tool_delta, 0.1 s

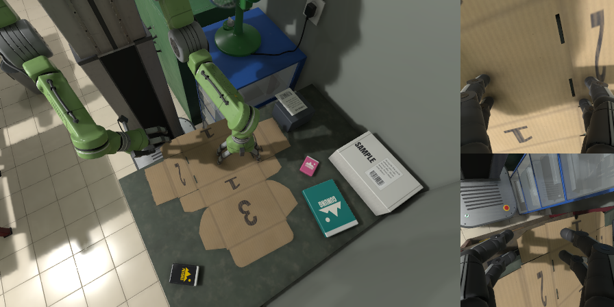R -246 739 383, 43 80 42, 80 -55 23, 66, tips 18 -41 147, 18 41 147, -18 41 147, -18 -41 147. L 49 785 349, 0 100 -1, 99 0 11, 126, tips 19 75 146, 18 -75 146, -18 -75 146, -18 74 146. Base. Camera 799, 2 91 42, 100 -2 0

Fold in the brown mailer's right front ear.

R495486530499502500500t500500500i500500500m500500500r500500500 L502499510500500500500t500499500i500500500m500502501r500500500 B500500500
